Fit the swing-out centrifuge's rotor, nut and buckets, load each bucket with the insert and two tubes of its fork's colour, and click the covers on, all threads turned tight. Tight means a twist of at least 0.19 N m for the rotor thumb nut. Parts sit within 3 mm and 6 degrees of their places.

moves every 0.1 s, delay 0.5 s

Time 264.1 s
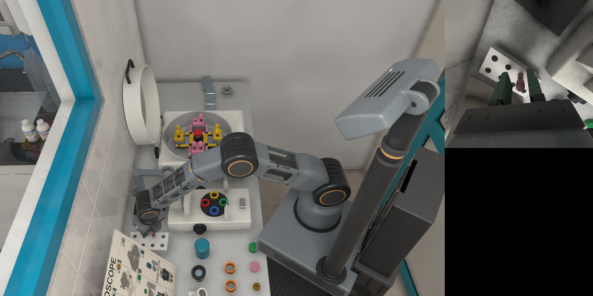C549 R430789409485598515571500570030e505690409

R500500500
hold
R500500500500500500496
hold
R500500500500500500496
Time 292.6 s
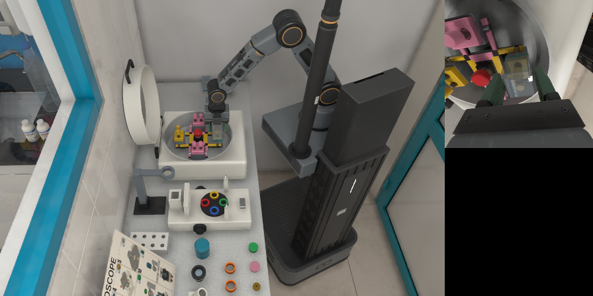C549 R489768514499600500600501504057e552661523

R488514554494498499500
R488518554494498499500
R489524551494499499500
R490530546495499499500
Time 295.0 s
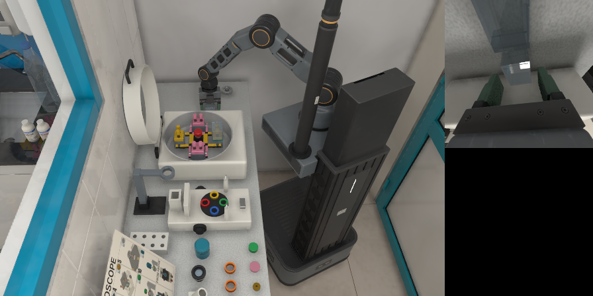C549 R480794564502598479600500508065e533684553

hold
R500500500500501500460
R500500501500501500490
R500500500500500500490
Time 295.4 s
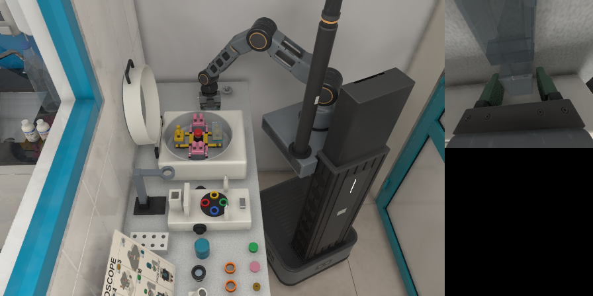C549 R480799564502598479600500509052e531687553

R500500500500500500490
hold
hold
hold
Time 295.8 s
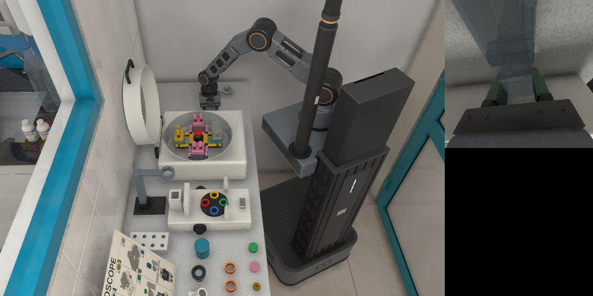C549 R480799564502598479600500508044e531687553

hold
R500491500
R500481500
R500469500
R501459500
R500450500
R499444499
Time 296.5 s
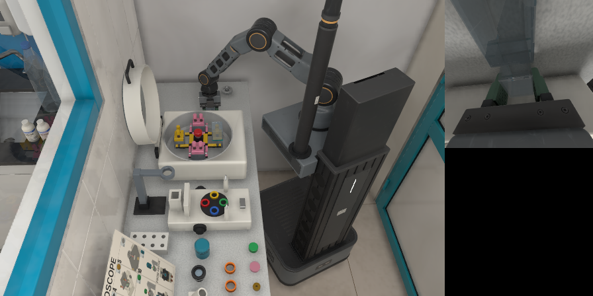C549 R480799564502598479600500508044e531686553

R495443493
R491446485
R484456472
R478469461500501500500
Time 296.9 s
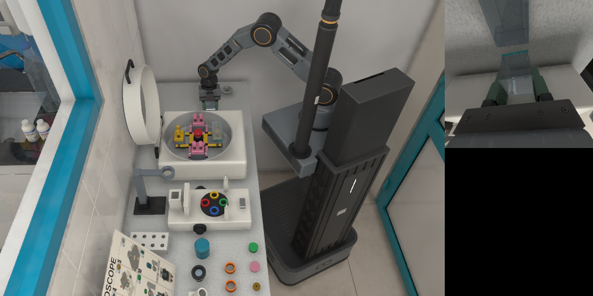C549 R480784564501598479600500508044e538677551

R473483453499502500500
R470493449499502500500
R470500448500502500500
R471502449
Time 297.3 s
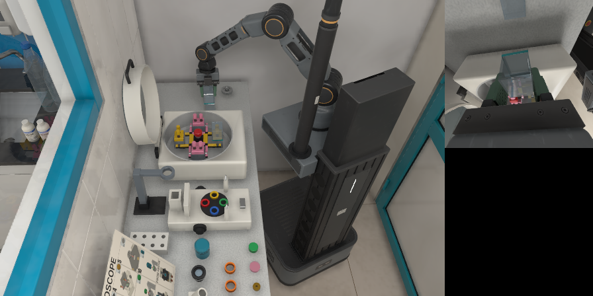C549 R477760559501598480600500508044e545668544

R473502451500501501500
R474502455499502501500
R478503462
R482504470
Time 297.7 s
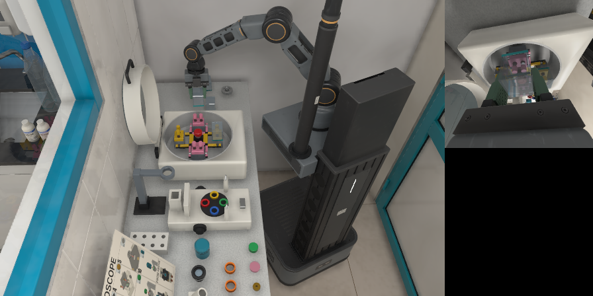C549 R465754539502598479600500506044e539671536

R489505481
R494506489
hold
hold
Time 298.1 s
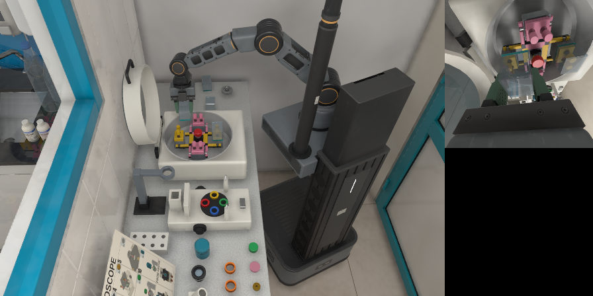C549 R453755520501598479600500503044e532679528

hold
hold
R500500500
R500501499501501500500
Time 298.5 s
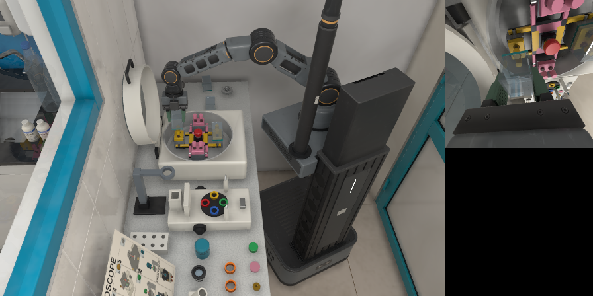C549 R449757512501598479600500503044e529682526

R501503499
R501505499501501500500
R501507499
R501508499501500500500
R501508499
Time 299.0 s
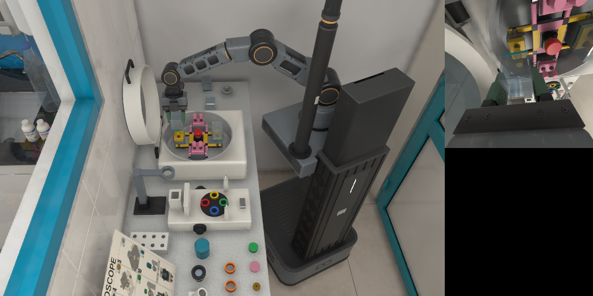C549 R449757512500598480600500502044e529682526

R500509500
R500511501
R500512501
R500512500
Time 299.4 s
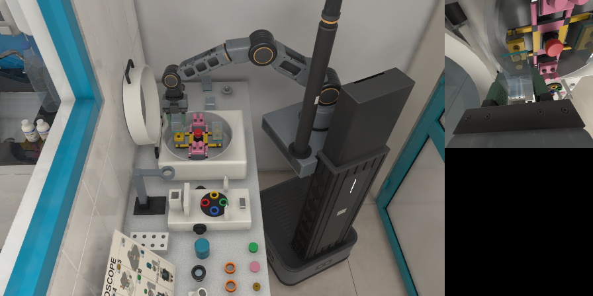C549 R449760511500598481600500502044e529683525

R500511500
R500510500
R501510500
R501509500
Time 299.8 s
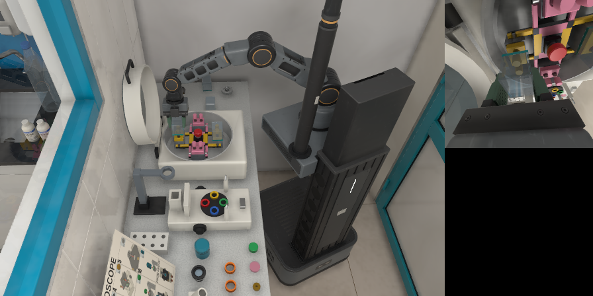C549 R449764511500598481600500502044e527685525

R500507500
R500507500
R500506500
hold
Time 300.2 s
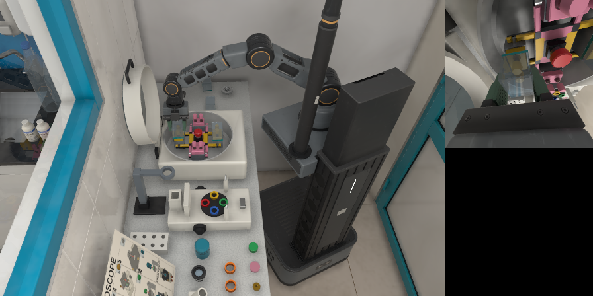C549 R449769511500598481600500502044e526686525

hold
hold
R500503500
R500506500
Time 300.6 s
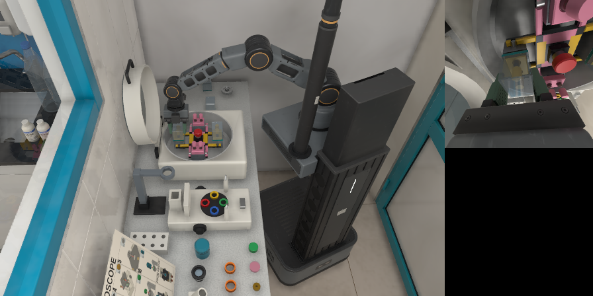C549 R449772511500598481600500502044e525688525

R500509499
R500511499
R501514499
R501516499
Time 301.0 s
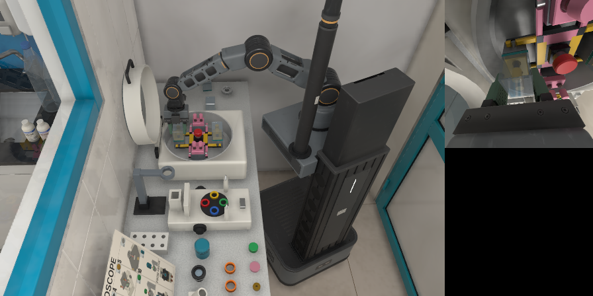C549 R449772511500598481600500502044e525688525

hold
hold
hold
R500510499
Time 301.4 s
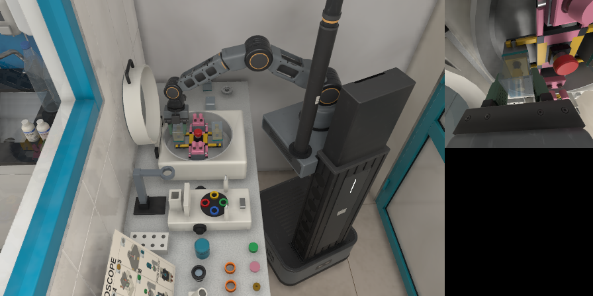C549 R449773511500598479600501502044e525688525

R500504499
R500499500
R501495500
R501495500
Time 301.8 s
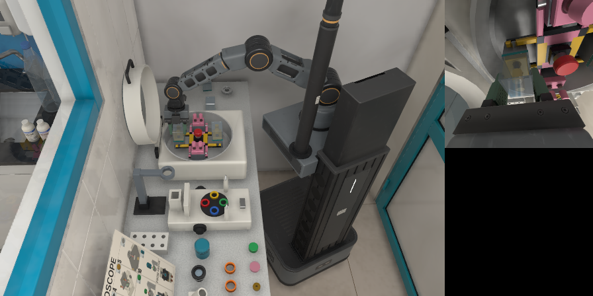C549 R449773511499598479600501502044e525688525

R500496500
hold
hold
hold
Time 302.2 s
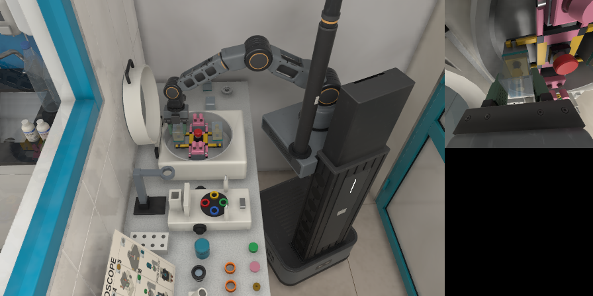C549 R449772511500598481600500502044e526688525

R500501501
R500503501
R500503501
hold
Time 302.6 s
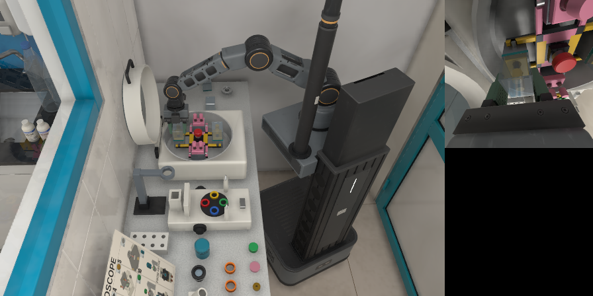C549 R449771511500598481600500502044e526687525

hold
R500500500500500500513
hold
hold
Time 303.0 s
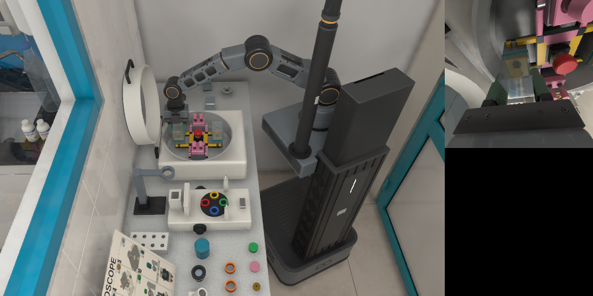C549 R449772512500598481600500502044e525688525

hold
hold
hold
hold
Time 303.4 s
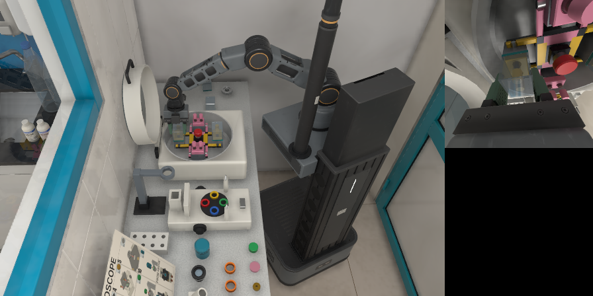C549 R449772512500598480600500502044e525688525

hold
R501491500
R501479501
R501466504501500500500
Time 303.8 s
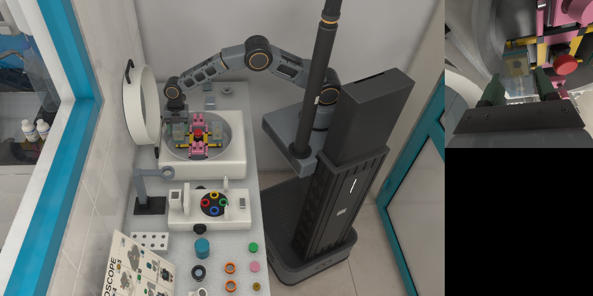C549 R449772512500598480600500502057e525688525

R503460511501500500508
R510468529502500500500
R518482547503500500500
R521499556504500500500
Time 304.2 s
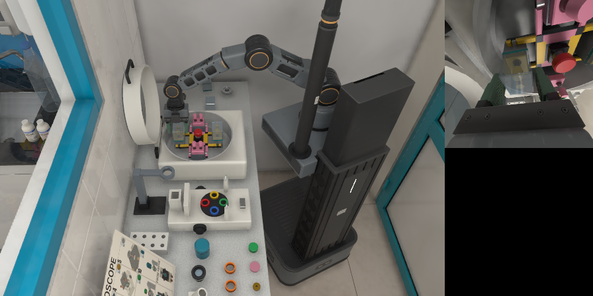C549 R449768512500598481600500502057e527686525

R522511558505500500500
R522518557505500500500
R521518557504500500500
R521518557504500500500
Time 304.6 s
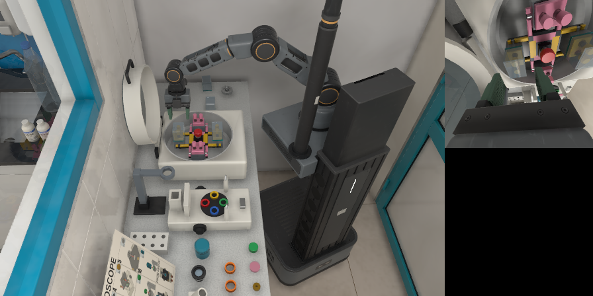C549 R453756523500599483600500502063e533677530

R521519557505500500500
R521520556505500500500
R521521554505500500500
R519526550504500500500
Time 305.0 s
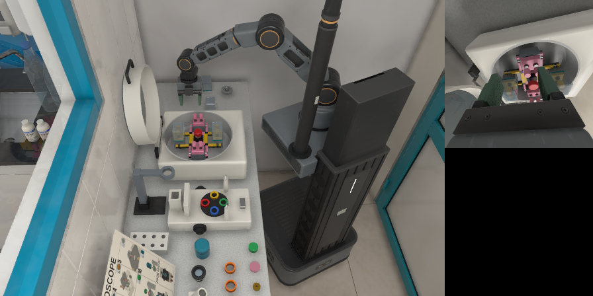C549 R463762547500599490600500502065e537674539

R517532543504500500500
R511534530
R506532517502500500500
R502525508
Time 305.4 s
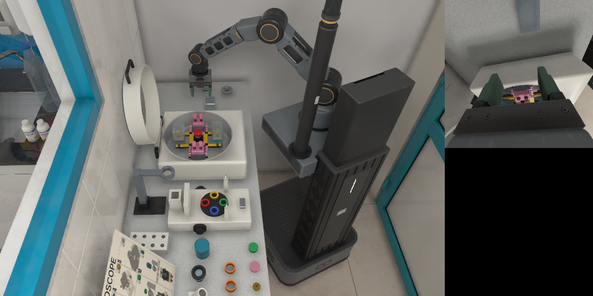C549 R472770571500600496600500502065e539674548

R501517502
R500509500
hold
hold
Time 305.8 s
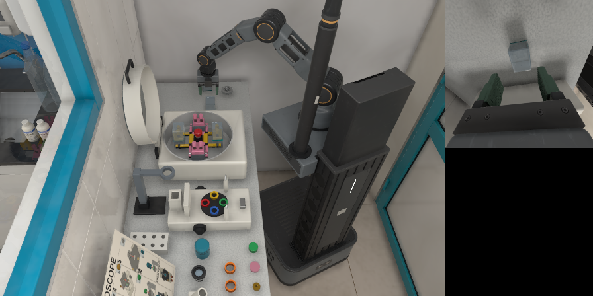C549 R478785585500600500600500502065e537681556

hold
R502505499
R503511498
R502515498
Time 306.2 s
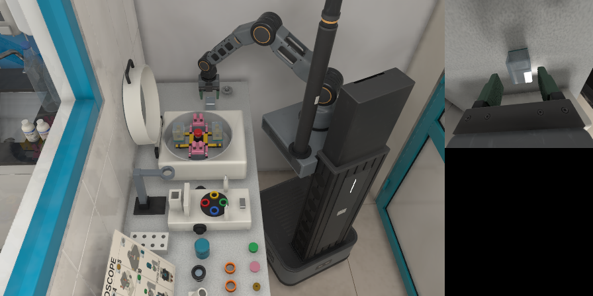C549 R478789585500600500600500502065e535683557

R501516498499500500468
R500515499
R500512500
R500507500
hold
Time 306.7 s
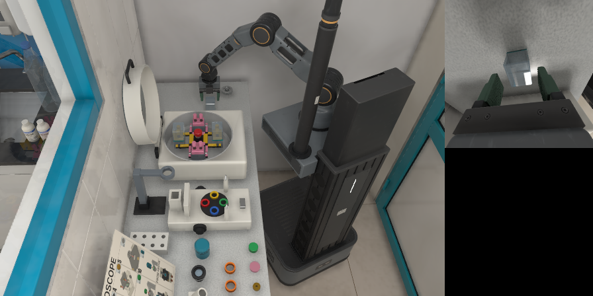C549 R479793585500600500600500502065e534685557

hold
R500500500500500500490
R500500500500500500490
R500500500500500500490
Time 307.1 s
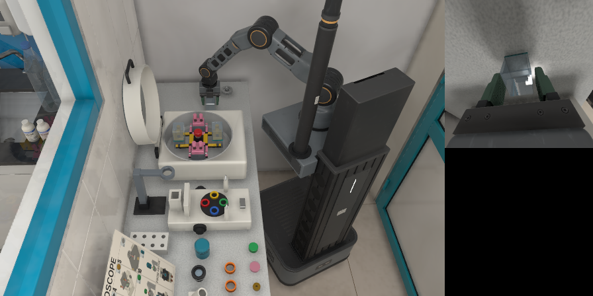C549 R479798584500600500600500502047e533688558

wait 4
R500490501
R500479501
R500465500
R500455500
R500445499
R500440497500499500500
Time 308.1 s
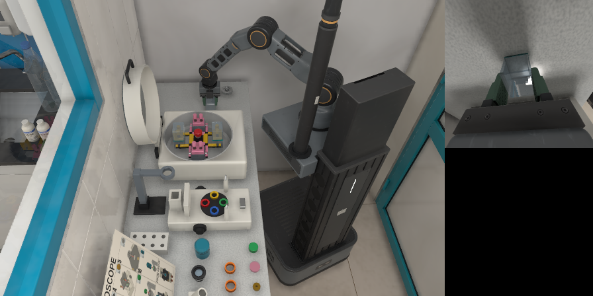C549 R479798584500600499600500502044e533687558

R499440488500494500500
R498444476500488500500
R497457461500481500500
R496471449500475499500
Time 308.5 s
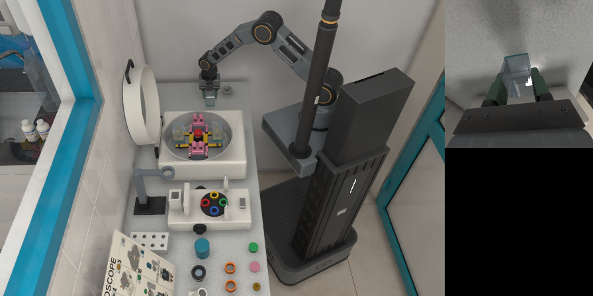C549 R479781585500600500600500502044e539677555

R495484441500471499500
R494492439500470500500
R495497438499469500500
R495498438499469500500
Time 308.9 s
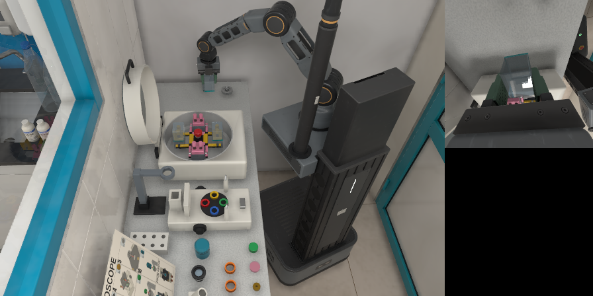C549 R478757577499600500599501514044e548666547

R495498437499469500500
R495497437500469500500
R495497438500469500500
R495498438499470500500
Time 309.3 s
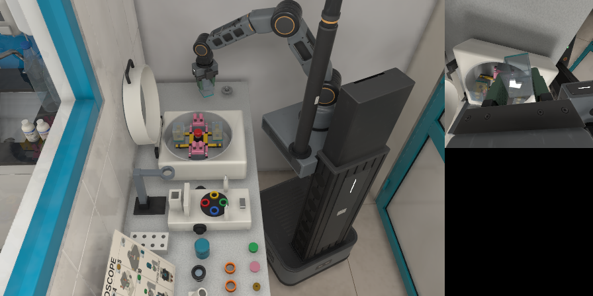C549 R475751552500600500584500554044e550663536

R495500440499470500500
R495503444499472500500
R496507453500477500500
R497511464500482500500
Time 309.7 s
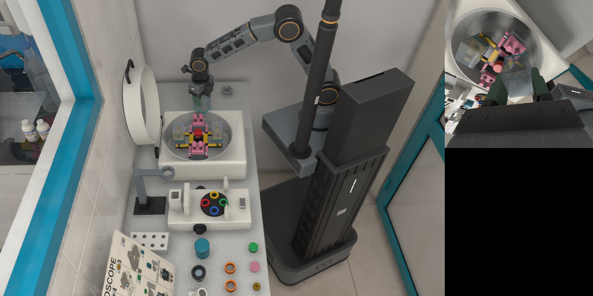C549 R473749526500600500551500586044e549663526

R498513480499490500500
R499513491499496500500
R500508498
hold
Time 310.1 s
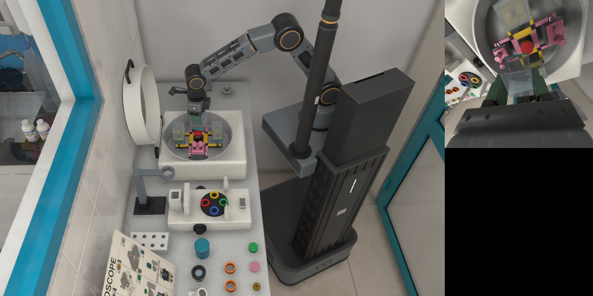C549 R470750499500600500507500600044e545666517

hold
hold
hold
R500502501
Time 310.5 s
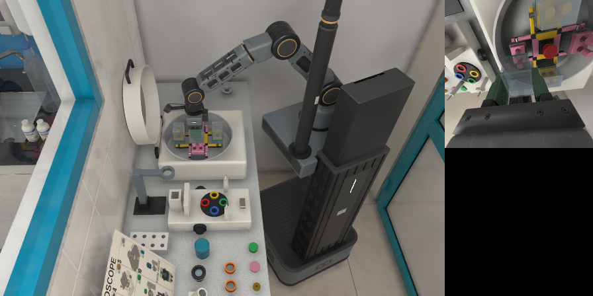C549 R469755493500600499498501600044e543669514

R500505501501499500500
R500507501
R501507500501500500500
R501507500
R500508500
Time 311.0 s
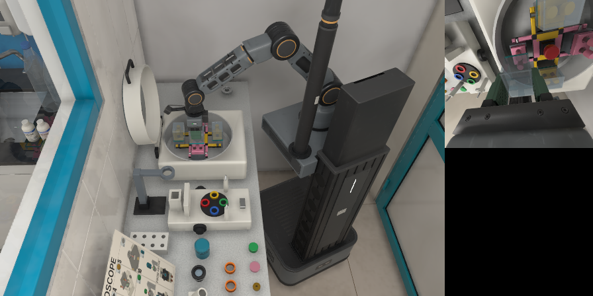C549 R469755493500600499498501600044e543669514

R500510501
R500512501
R500513500
R500512500
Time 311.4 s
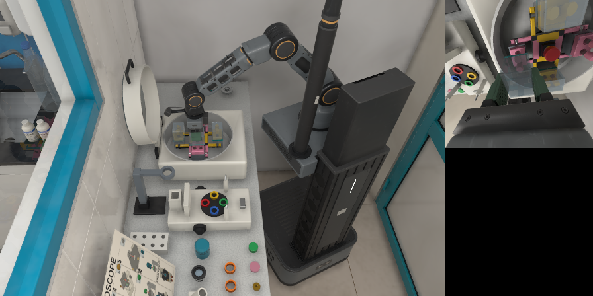C549 R470758493500600501497499600044e542670513

R501511500
R501510501
R500510500
R500509500
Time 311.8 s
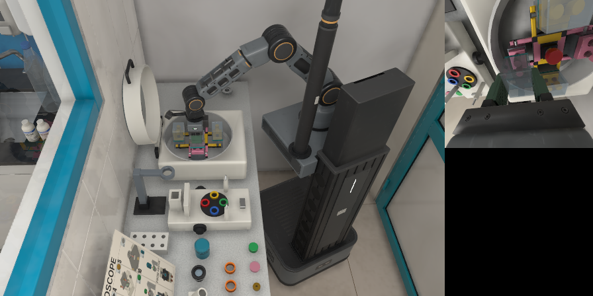C549 R470763493500600501497499600044e540672513

R500508500
R500507500
hold
hold
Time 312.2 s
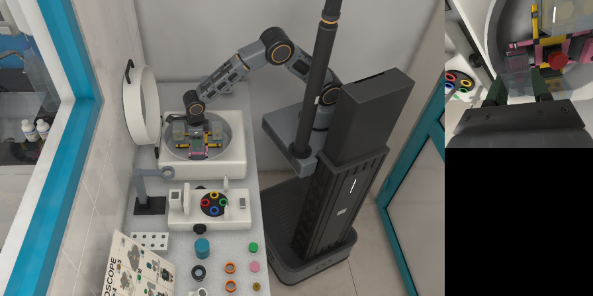C549 R470768493500600501497499600044e538673513

hold
hold
R500503500
R500506500
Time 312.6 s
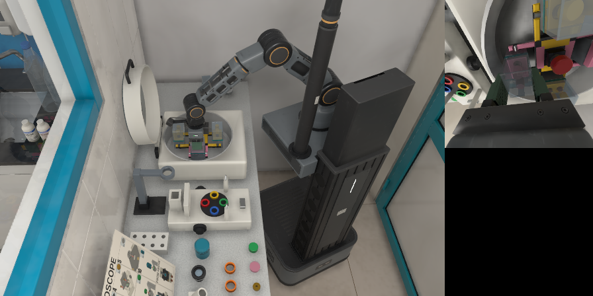C549 R469771493500600501498499600044e537675512

R500508501
R500511501
R500514501
R500516500
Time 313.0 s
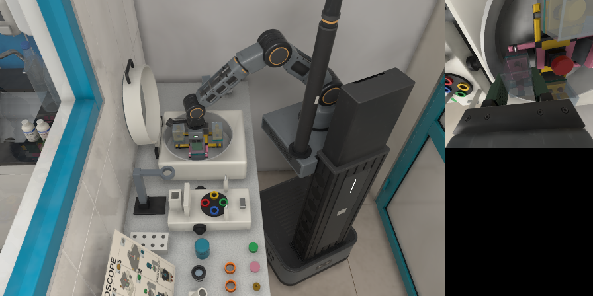C549 R469771493500600501497499600044e537675512

hold
hold
hold
R500510501
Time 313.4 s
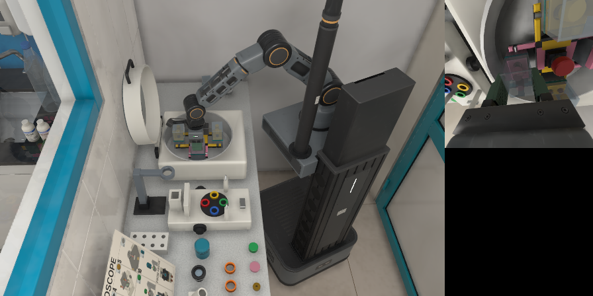C549 R469772493500600501498499600044e537675512

R500504501
R501499501
R501495500
R501495500
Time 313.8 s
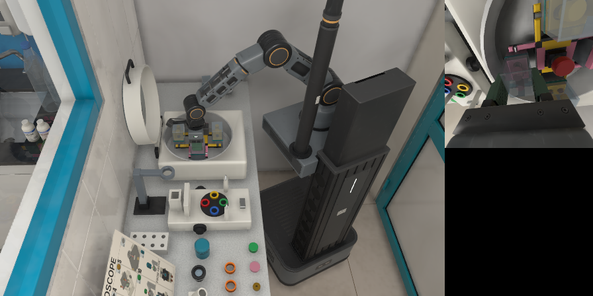C549 R469772493500600501498499600044e537675512

R500496500
hold
hold
hold
